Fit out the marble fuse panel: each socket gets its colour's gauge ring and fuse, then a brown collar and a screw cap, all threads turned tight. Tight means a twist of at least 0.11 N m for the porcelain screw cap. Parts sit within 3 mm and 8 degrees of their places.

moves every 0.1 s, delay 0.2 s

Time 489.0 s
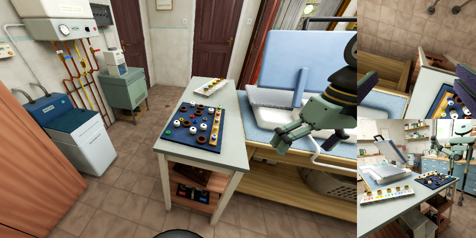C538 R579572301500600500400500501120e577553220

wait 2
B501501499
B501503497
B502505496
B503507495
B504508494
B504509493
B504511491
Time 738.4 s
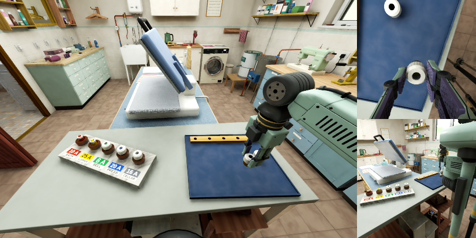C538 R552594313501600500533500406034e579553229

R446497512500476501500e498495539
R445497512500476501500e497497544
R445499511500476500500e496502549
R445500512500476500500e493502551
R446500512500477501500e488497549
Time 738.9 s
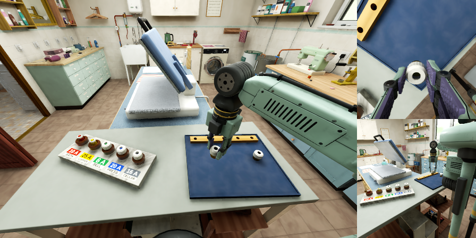C538 R524591320501600500570499429034e578551251

R445500511500476501500e483494549
R445500511500476501500e479494550
R445500512500476501500e475495550
R446500512500477501500e471496548
R444500512501476500500e467497548
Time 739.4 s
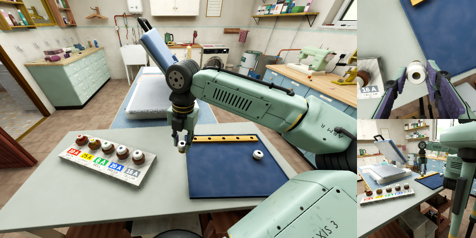C538 R492592327500600499595500469034e569548278

R446500512501477500500e464498545
R445500512500476501500e460498543
R445500512500476501500e459500539
R446500511501476501500e456502537
R446500511501476501500e454503534
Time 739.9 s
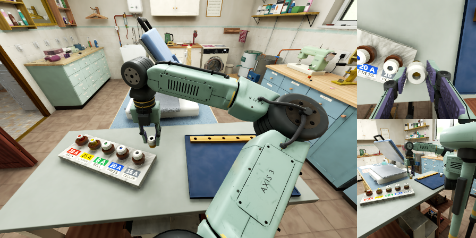C538 R463591334501600499599500512034e549546302

R445500512501476501500e451503531
R445501513500476500500e449504527
R446501513501477500500e448505523
R446500512501477501500e449506519
R445500512501476501500e447506516
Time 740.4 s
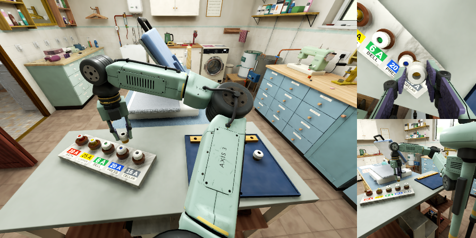C538 R434591340501600500585499553034e523548318

R446501512500476501500e447507512
R447502512500476501500e446509509
R451506512501477501500e451509505
R459511510501478501500
R473514508501483501500
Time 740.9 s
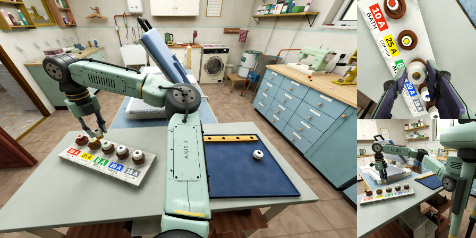C538 R409593346500600499558500582034e495552325

R486516505501489500500
R495510503
R499504502
hold
hold
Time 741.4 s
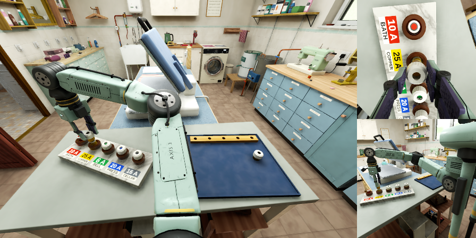C538 R401598348500600500542500591034e486556326

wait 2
R500501500
R500503499
R500504499
R500505500
R501505500
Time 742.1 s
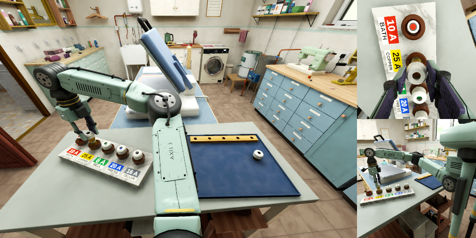C538 R401599348500600500542500591034e487557326

R501505500
R500505500
R500505500
R500505500
R500505500e502500500
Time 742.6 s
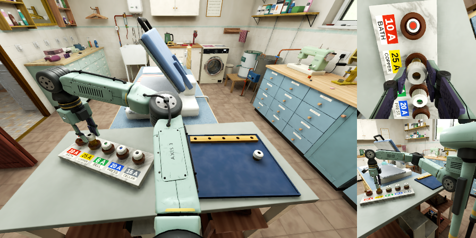C538 R401602348500600500542500591034e487558327

R500505500e502499500
R500505500
R500505500
R500505500
R500504500
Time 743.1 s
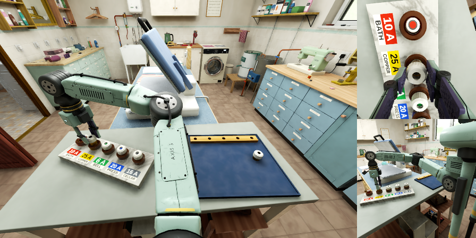C538 R401605348500600500543500591034e488559327

hold
hold
R500501500500522500500
R500500500500545500500e501491497
R500500500500557500500
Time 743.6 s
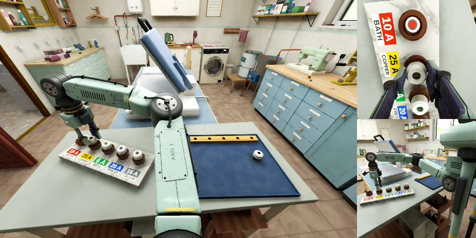C538 R401606348500600500545500590034e488560327

R500500500500557500500e501491497
R500500500500558500500e501491497
R500500500500557500500e501488496
R500500500500556500500
R500500500500557500500
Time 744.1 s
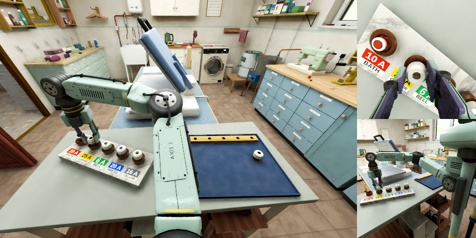C538 R401606348500600500600500510034e488554326

R500500500500557500500e500501500
R500500500501557500500
R500500500500556500500
R500500500500557500500e500501501
R500500500501556500500
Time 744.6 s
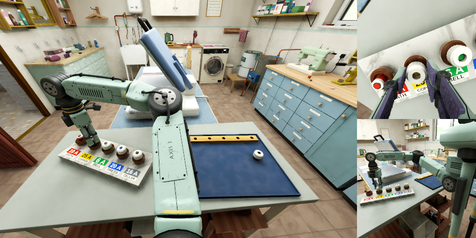C538 R401606348500600500560500420034e488553325

R500500500500557500500
R500500500501556500500e500502500
R500500500501556500500
R500500500500558500500
R500500500500556500500e500499500
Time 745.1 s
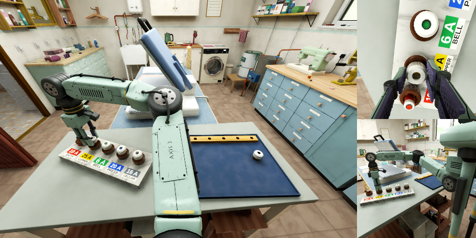C538 R401606348500600500463500407034e488553325

R500500500501556500500
R500500500500557500500
R500500500500557500500e500502501
R500500500500558500500
R500500500500557500500
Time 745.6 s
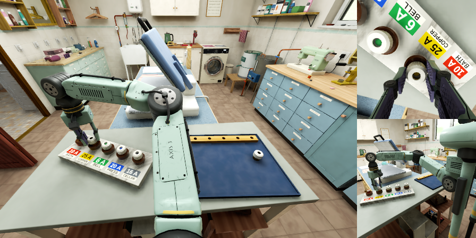C538 R401606348500600500401500484034e488553325

R500500500500557500500e500501500
R500500500500557500500
R500500500500557500500
R500500500500557500500e500490496
R500500500500553500510
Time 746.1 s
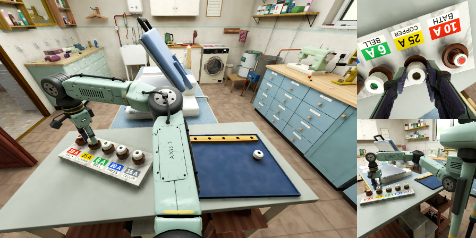C538 R401606348500600500435500576034e488553325

R500500500500535500509
R500500500500514500500
hold
hold
hold
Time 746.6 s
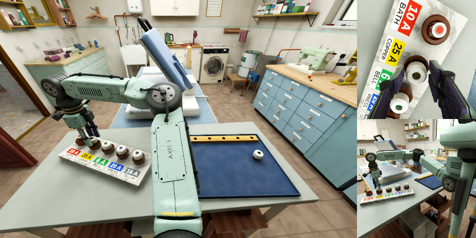C538 R401606348500600500491500600043e488550324

R500500500500477500500e500502501
R500500500500455500500
R500500500500446500500e500510504
R500501500500445500500
R500500500500444500500e499510504
R500500500500444500500
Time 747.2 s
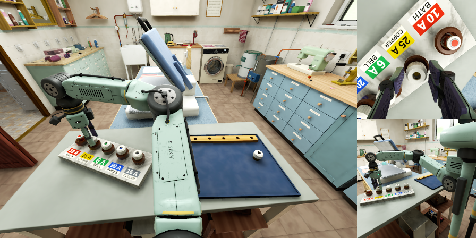C538 R401606348500600500436500577043e489554325

R500500500500444500500e499509503
R500501499500444499500
R500500500501445500500e498509503
R499500500500445500500e499507502
R500500500500445500500
